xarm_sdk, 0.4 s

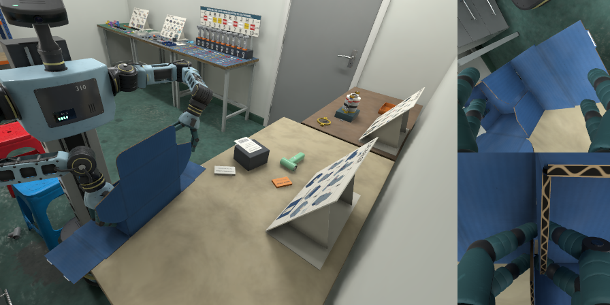R 490 -98 833, 24 5 -97, -19 98 1, 0, tips 18 -2 129, 19 13 131, -19 6 126, -19 -9 127. L 383 261 913, -6 -52 -85, 44 75 -49, 106, tips 19 61 131, 19 -61 131, -19 -61 131, -19 60 132. Base. Camera 1045 -247 1460, -50 64 -58, 75 65 7
right.set_servo_cartesian([490.2, -97.6, 832.9, 179.7, 14.1, -169.0])
right.set_gripper_position(0)
right.move_thumb(17.5, -2.3, 128.7)
right.move_index(18.6, 12.7, 131.1)
right.move_middle(-18.6, 6.1, 125.8)
right.move_ring(-18.6, -8.9, 126.7)
left.set_servo_cartesian([383.4, 261.3, 913.2, -149.9, 11.0, 155.6])
left.set_gripper_position(806)
left.move_thumb(18.6, 61.0, 131.1)
left.move_index(18.6, -61.1, 131.3)
left.move_middle(-18.6, -61.2, 131.3)
left.move_ring(-18.6, 60.4, 131.5)
base.move(0.0, 0.0, 0.0)

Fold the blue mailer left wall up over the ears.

right.set_servo_cartesian([490.4, -97.5, 832.6, 179.6, 14.1, -169.1])
right.move_thumb(17.3, 2.4, 126.4)
right.move_index(18.6, 7.6, 129.4)
right.move_middle(-18.6, -0.2, 123.0)
right.move_ring(-18.6, -2.4, 124.0)
left.set_servo_cartesian([377.9, 323.5, 852.5, -139.4, 7.3, 175.0])
left.set_gripper_position(810)
left.move_thumb(18.5, 61.2, 131.5)
left.move_index(18.6, -62.0, 131.3)
left.move_middle(-18.6, -61.5, 131.2)
left.move_ring(-18.6, 60.7, 131.5)
